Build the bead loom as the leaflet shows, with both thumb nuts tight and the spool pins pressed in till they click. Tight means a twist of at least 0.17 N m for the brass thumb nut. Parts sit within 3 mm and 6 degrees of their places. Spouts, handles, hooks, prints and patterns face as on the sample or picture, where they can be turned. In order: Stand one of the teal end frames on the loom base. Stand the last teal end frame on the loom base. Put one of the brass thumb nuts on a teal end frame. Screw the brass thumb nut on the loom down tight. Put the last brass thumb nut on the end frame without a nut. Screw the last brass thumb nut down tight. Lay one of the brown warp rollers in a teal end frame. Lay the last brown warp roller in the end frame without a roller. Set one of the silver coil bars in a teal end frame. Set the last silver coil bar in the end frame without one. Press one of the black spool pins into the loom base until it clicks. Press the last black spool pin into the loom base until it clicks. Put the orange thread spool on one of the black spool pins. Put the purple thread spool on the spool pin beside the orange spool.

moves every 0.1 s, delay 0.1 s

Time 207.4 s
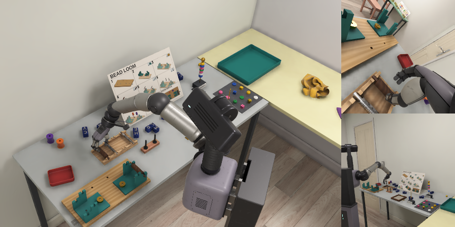C543 R442835547500600500428500431033t512516605i520562605m505562605r492534555e507749531

hold
R500509498t500503500i500498500m500498500
R500519498t501506499i500499500
R501526498t500503500i500498500
R501525499t500504499m500498499
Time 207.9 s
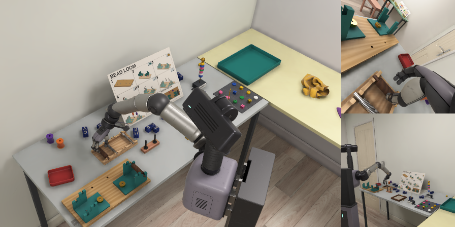C543 R442838547500600500428500431030t513518605i520561605m505561605r492534555e506751531

R501517499t500499500m500499500
hold
R500502499
hold
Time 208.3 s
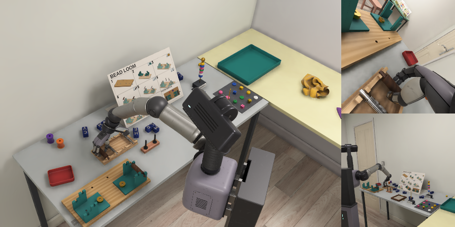C543 R442845547500600500428500431027t513520604i520560605m505559605r492534555e505755533

hold
hold
Re504501507
Re511501515
Re516503522
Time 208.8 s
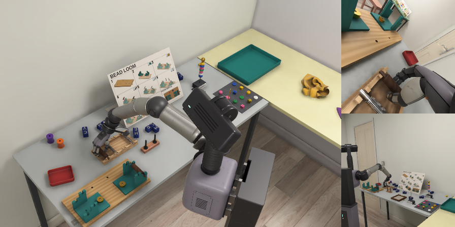C543 R442845547500600500428500431028t513519604i520560605m505559605r492534555e506756533

Re518505524
Re518508524
Re518510523
Re518511521
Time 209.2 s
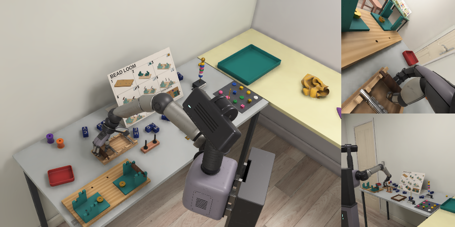C543 R442845547500600500428500431028t513519604i520560605m505559605r492534555e511757540

R500499499500500500500e518514520
Re517515518
Re517517517
Re517517515
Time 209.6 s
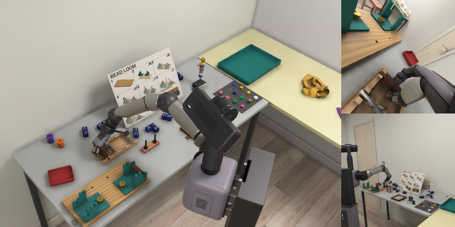C543 R442845547500600500428500431028t513519604i520560605m505559605r492534555e516761547

Re516519514
Re515519512
Re514521511
Re514522510
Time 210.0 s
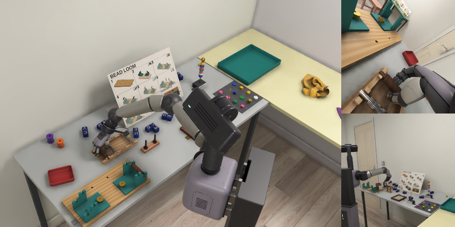C543 R442845547500600500428500431028t513519604i520560605m505559605r492534555e521767552

Rt500502500i500499500m500498500
R501498500t500504500i500496500m500495500
Rt500504500
Rt500504500i500496500m500495500
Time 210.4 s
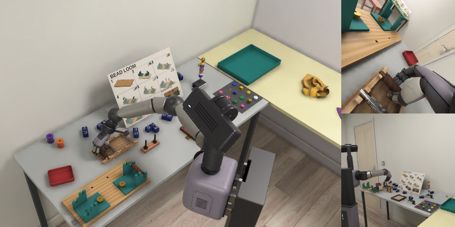C543 R442845547500600500428500431023t513522604i520558605m505556605r492534555e524772554

Rt500504500i500496500m500495500
Rt500499500i500496500m500500499
Ri500498500m500501499
Rt500505499i499499500m500497499
